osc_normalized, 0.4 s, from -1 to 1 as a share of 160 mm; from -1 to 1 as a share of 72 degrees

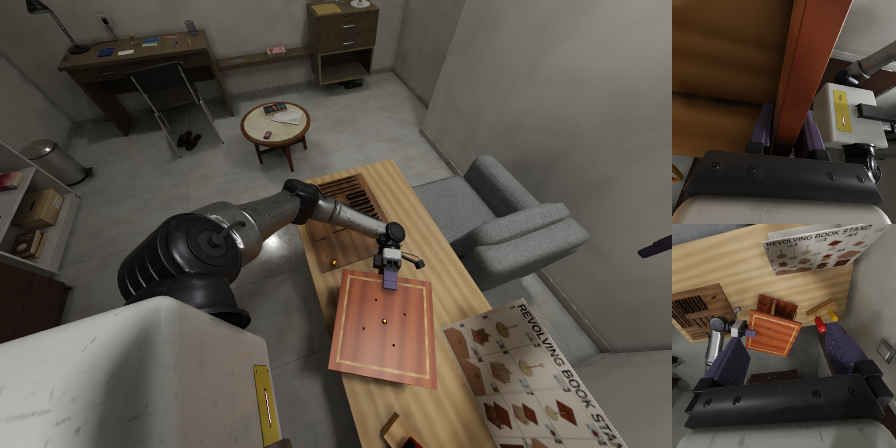R 627 4 660, 0 0 -100, 0 -100 0, 94. L 394 210 263, -46 -89 0, 0 0 100, 28. Base. Head 71 58. Camera 182 65 935, 17 50 -85, 95 -33 0

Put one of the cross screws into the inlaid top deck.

[0.000, 0.000, 0.000, 0.000, 0.000, 0.000, -1.00, 0.031, 0.070, 0.002, 0.000, 0.000, 0.000, 0.41, 0.000, 0.000, 0.000, 0.000, 0.000]
